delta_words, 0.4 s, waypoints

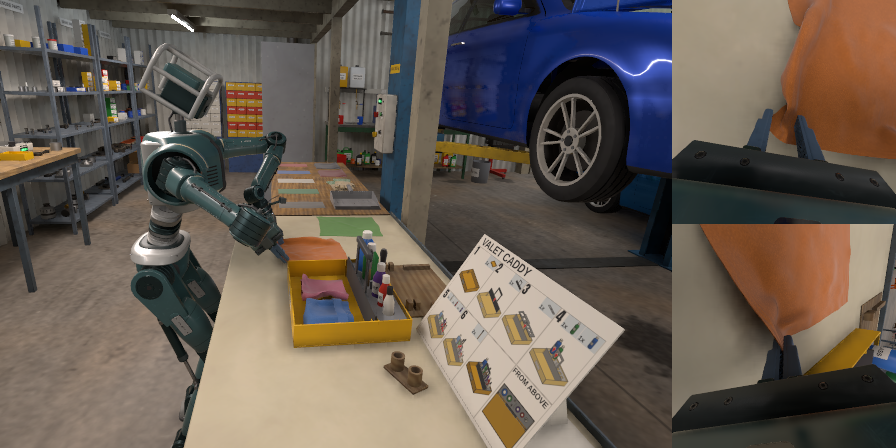R -156 561 1300, 63 77 11, 76 -64 14, 2. L -198 569 1505, 46 88 8, 17 0 -98, 32. Base. Camera 588, 1 31 95, 100 -4 0

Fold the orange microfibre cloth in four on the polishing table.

R right 0 close 2 L left 1 down 1 away 5 tipaway 0 B500500500
